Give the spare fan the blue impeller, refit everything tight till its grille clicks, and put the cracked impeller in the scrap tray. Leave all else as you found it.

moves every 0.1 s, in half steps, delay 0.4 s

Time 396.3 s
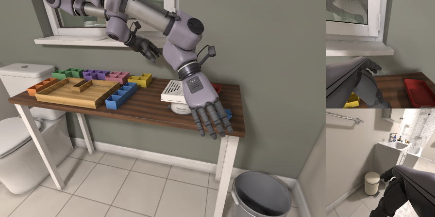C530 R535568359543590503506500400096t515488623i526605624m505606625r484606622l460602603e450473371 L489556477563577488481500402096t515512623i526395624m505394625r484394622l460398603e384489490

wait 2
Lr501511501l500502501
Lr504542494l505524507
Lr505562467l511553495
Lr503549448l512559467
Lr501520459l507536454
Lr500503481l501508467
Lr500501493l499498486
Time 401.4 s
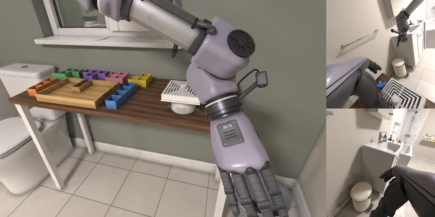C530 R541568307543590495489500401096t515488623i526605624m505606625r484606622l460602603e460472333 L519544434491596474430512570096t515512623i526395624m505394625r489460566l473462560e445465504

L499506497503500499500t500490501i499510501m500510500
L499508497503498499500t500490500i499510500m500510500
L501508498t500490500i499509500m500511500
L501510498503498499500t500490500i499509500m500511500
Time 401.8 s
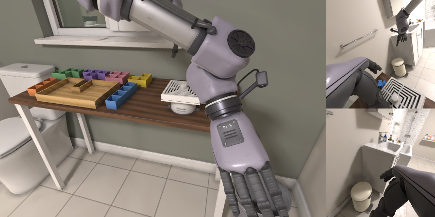C530 R541568307543590495489500401096t515488623i526605624m505606625r484606622l460602603e460472333 L518544434491596474429512570096t515509624i526399626m505398625r489460566l473462560e445465503

L499510497t500489500i499510500m500511500
L497512496503498499500t500489500i499510500m500510500
L499512497503496499500t500489500i499510500m500510500
L500514496505496498500t500495500i500502500m500503500
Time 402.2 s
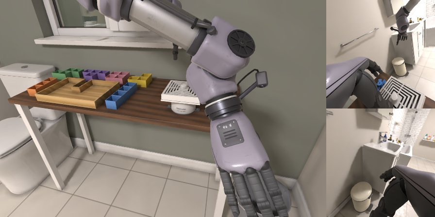C530 R541568307543590495489500401096t515488623i526605624m505606625r484606622l460602603e460472333 L519546434492597476429511569069t515495624i524412626m505412625r489460566l473462560e443468501

L500514496505496498500t501480497i499509499m500510498r500500498l500500498
L500514496505494498500t500501500i500503500m500502500r500499500l500501500
L499516497505494498500t500502501i500502500l500500501
L497518496508494497500t499506501m500498501r500500501l500500501
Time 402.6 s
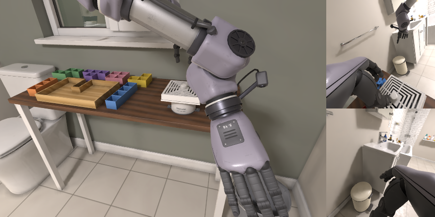C530 R541568307543590495489500401096t515488623i526605624m505606625r484606622l460602603e460472333 L518549433493597478427510568045t515483624i523423626m505423625r489460566l473462560e440472497

L498520495508492497500
L499524493510490498500
L500532491514488498500
L499538488517486497500
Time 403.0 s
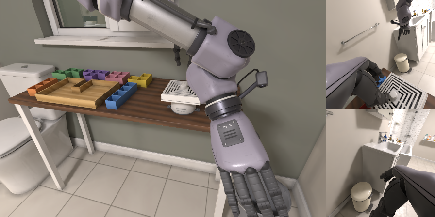C530 R541568307543590495489500401096t515488623i526605624m505606625r484606622l460602603e460472333 L518552432495598482425508565040t515481625i523426626m505426625r489460566l473463560e436477492

L497544488518484495500
L497546488518484495500
L499538488512488497500
L499528493507494499500
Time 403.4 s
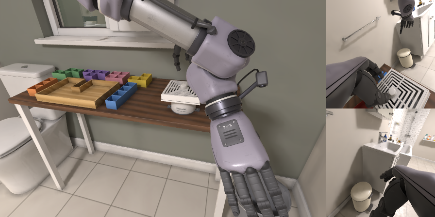C530 R541568307543590495489500401096t515488623i526605624m505606625r484606622l460602603e460472333 L518559431498600490420504559039t515480624i523426626m505426625r489460566l473463560e430484480

L499514497
L498506499
hold
hold
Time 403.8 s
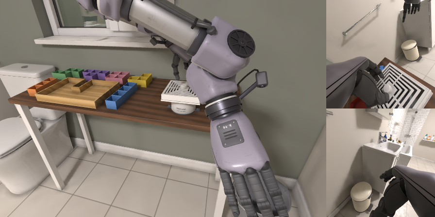C530 R541568307543590495489500401096t515488623i526605624m505606625r484606622l460602603e460472333 L518567429500600499415500553039t515480624i523426626m505426625r489460566l473463560e426490467

hold
hold
hold
L499500502
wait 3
L500510500t500496500i500504500m500504500
L500522500t500494500i499506500m500505500
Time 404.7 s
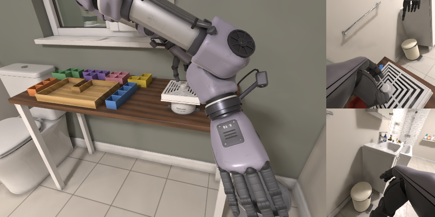C530 R541568307543590495489500401096t515488623i526605624m505606625r484606622l460602603e460472333 L518567429500600500415500553039t515480624i523426626m505426625r489460566l473463560e426490467

L501526498i499506500m500505500
L501522498t500495500i499506500m500505500
L500514500t500496500i499506500m500505500
Lt500496500i499506500m500505500
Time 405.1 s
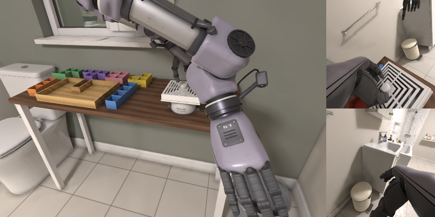C530 R541568307543590495489500401096t515488623i526605624m505606625r484606622l460602603e460472333 L518570429500600500415500552033t515477624i523429626m505429625r489460566l473463560e426491466

Lt500496500i499506500m500505500
Lt500496500i500502500m500505500
Lt500501500i500501499m500503500
Lt502483494i499511496m500507496r500500498l500500499
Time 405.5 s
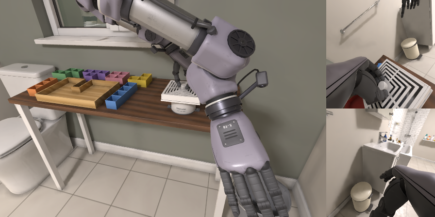C530 R541568307543590495489500401096t515488623i526605624m505606625r484606622l460602603e460472333 L518573429500600500415500553021t515472624i522437626m505435625r489460566l473463560e427491464

Lt504468486i498519493m500514492r500500497l500500497
Lt504468486m500515492r500500497
Lt504470487r500500497l500500497
Lr500500497
Lr500500497l500500498
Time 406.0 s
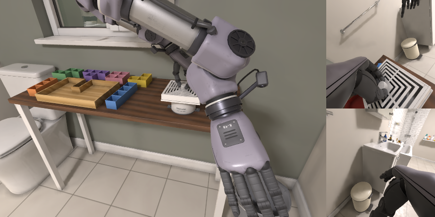C530 R541568307543590495489500401096t515488623i526605624m505606625r484606622l460602603e460472333 L518573429500600500415500553015t515469624i522439625m505438625r489460564l473463558e427491464

Li499518493r500500497l500500498
hold
Lr500499497l500499498
hold
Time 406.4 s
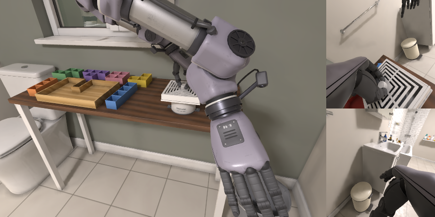C530 R541568307543590495489500401096t515488623i526605624m505606625r484606622l460602603e460472333 L518573429500600500415500553015t515468624i522439626m505438625r489460561l473463555e427491464

hold
L502496501r500499499l500499499
L502492501
L502488501t504468486i498519493m500516493r500498499l500499499
